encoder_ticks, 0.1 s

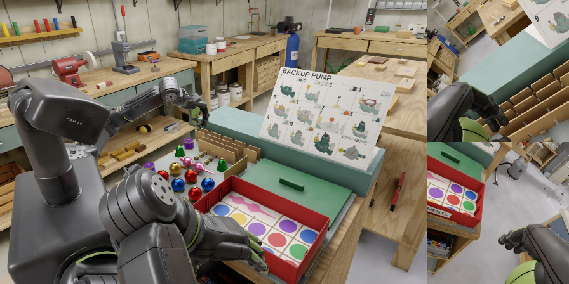R joints 145 78 -72 143 -59 108 -110, 217 -258 1125, 0 0 -100, 100 0 0, 96, tips 15 -12 123, 21 106 124, 4 106 125, -13 107 122, -28 104 102. L joints 75 68 -48 105 57 -89 50, 519 405 1040, 13 1 -99, -91 -39 -12, 12, tips 15 -33 125, 24 -60 125, 6 -60 125, -10 -41 66, -21 -39 60. Torso joints 346. Base. Camera 72 -526 1531, 41 77 -48, 87 -49 -3
3694,2941,1228,3671,1380,3272,792,96,15,-12,123,21,106,124,4,106,125,-13,107,122,-28,104,102,2900,2825,1498,3243,2693,1030,2614,12,15,-33,125,24,-60,125,6,-60,125,-10,-41,66,-21,-39,60,346,0,0,2048

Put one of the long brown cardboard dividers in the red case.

3697,2934,1230,3660,1383,3278,792,96,15,-12,123,21,106,124,4,106,125,-13,107,122,-28,104,102,2978,2800,1421,3249,2678,1030,2630,12,15,-33,125,24,-60,126,7,-61,126,-10,-41,66,-22,-39,60,341,0,0,2048
